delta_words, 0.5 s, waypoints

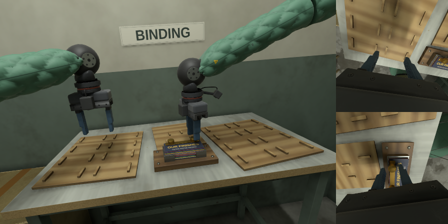R 70 247 503, 1 100 1, 33 1 -94, 36. L -238 190 468, 0 100 0, 99 0 13, 70. Camera 331, -2 30 95, 100 7 0

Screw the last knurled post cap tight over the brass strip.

R right 82 up 23 away 10 tipaway 0 open 34 L right 0 cw 1
